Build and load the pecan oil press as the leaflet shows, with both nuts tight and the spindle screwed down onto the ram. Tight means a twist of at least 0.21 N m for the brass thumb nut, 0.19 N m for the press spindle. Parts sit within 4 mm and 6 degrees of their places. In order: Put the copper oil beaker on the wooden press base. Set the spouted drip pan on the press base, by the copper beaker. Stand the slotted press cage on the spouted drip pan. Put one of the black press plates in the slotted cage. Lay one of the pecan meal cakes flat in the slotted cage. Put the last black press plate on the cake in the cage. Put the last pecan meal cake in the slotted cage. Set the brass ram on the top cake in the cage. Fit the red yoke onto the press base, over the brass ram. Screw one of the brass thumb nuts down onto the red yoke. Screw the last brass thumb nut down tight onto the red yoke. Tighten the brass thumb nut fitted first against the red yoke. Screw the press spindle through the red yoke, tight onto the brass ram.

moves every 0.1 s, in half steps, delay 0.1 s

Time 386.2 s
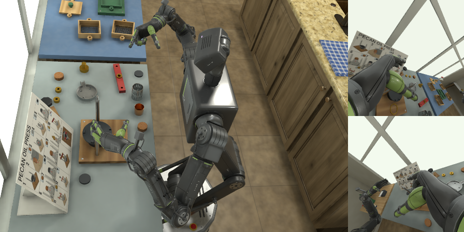C552 R505764541515519403401507486072t515488623i515606624m507544575r490540566l478539560e559808630 L479778448487521597599498514096t515512623i521394624m504394625r487393622l472396602e548833390

R507490454467470485500
R502490459467476483500
R494494464467482483500e488488502
R487498468469486483500e488488504
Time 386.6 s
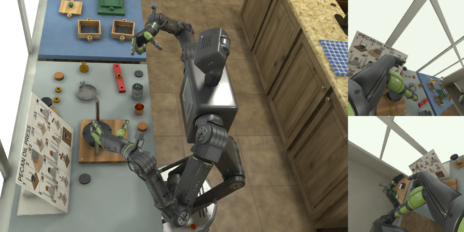C552 R506761532534492406407512465072t515488623i515606624m507544575r490540566l478539560e556806631 L479778448487521597599498514096t515512623i521394624m504394625r487393622l472396602e548833390

R477504473468494479500e488488500
R468512479470500476500e490490500
R459524482473506472500e490488502
R449536486479514469500e490486502
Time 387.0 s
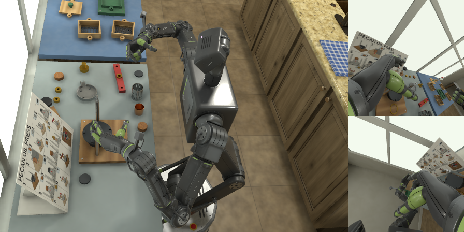C552 R499763527532464412411520460072t515488623i515606624m507544575r490540566l478539560e553804631 L479778448487521597599498514096t515512623i521394624m504394625r487393622l472396602e548833390

R444552489484520466500e492486503
R440570491490524461500e493482505
R439588498495528458500e492482503
R442606505503532453500e497484505
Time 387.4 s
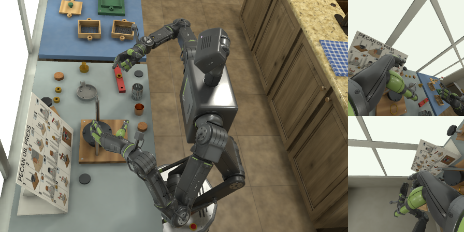C552 R484777526504451413414542472072t515488623i515606624m507544575r490540566l478539560e551801632 L479778448487521597599498514096t515512623i521394624m504394625r487393622l472396602e548833390

R444622515507534444500e494484503
R446630527506536434500e490486500
R451630538500538425500e490488500
R460618543494538424500e488494498
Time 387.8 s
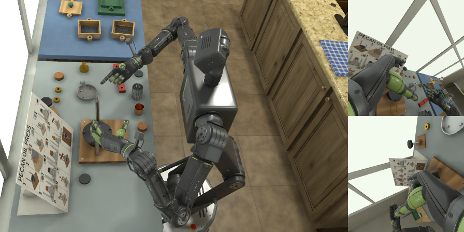C552 R470806531460462417440579493072t515488623i515606624m507544575r490540566l478539560e550799632 L479778448487521597599498514096t515512623i521394624m504394625r487393622l472396602e548833390

R472602543490538425500e488498498
R484586539486536425500
R495576533482532428500
R504568526481530432500
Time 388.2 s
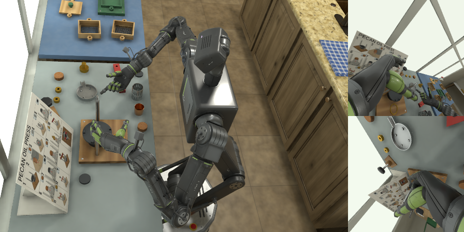C552 R464828540425488435490599493072t515488623i515606624m507544575r490540566l478539560e547799631 L479778448487521597599498514096t515512623i521394624m504394625r487393622l472396602e548833390

R513560518481530432500e483504497
R524554512483528434500e483502497
R534548507484524436500e485502496
R541542502486520437500e485504496
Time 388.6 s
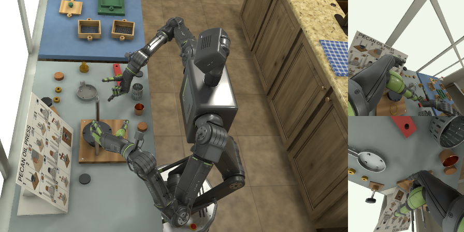C552 R468842544416522451536590478072t515488623i515606624m507544575r490540566l478539560e544800630 L479778448487521597599498514096t515512623i521394624m504394625r487393622l472396602e548833390

R546534497488518441500e483504495
R552526494489516443500e485502494
R553518491489512445500e487500496
R555510489492510449500e485500494
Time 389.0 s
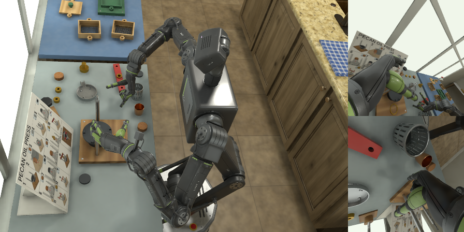C552 R480850543427553457568565465072t515488623i515606624m507544575r490540566l478539560e541800630 L479778448487521597599498514096t515512623i521394624m504394625r487393622l472396602e548833390

R555502489492508451500e487500496
R553498489495506454500e487500496
R549492490495504458500e487500496
R547488490496502462500e487498496
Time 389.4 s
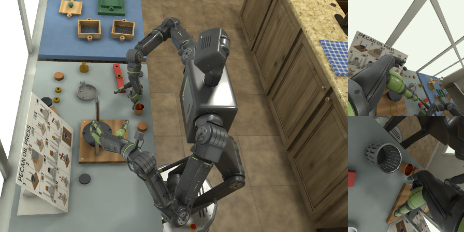C552 R492850541448574458584536459072t515488623i515606624m507544575r490540566l478539560e538800629 L479778448487521597599498514096t515512623i521394624m504394625r487393622l472396602e548833390

R543486491496500464500e489500498
R539484492495500468500e491500497
R534484495496500472500e494496499
R530484497498500476500
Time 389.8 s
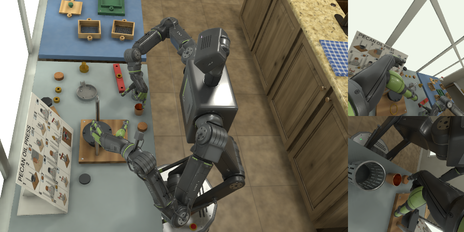C552 R501848539467583455590513458072t515488623i515606624m507544575r490540566l478539560e536800628 L479778448487521597599498514096t515512623i521394624m504394625r487393622l472396602e548833390

R526484496499498482500
R522488497499498484500
R516488497498500488500
R510492498499500492500
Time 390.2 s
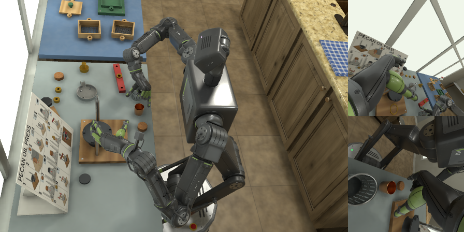C552 R506845539478586454591502459072t515488623i515606624m507544575r490540566l478539560e535800628 L479778448487521597599498514096t515512623i521394624m504394625r487393622l472396602e548833390

R506496499
R504498499
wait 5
R504496499
hold
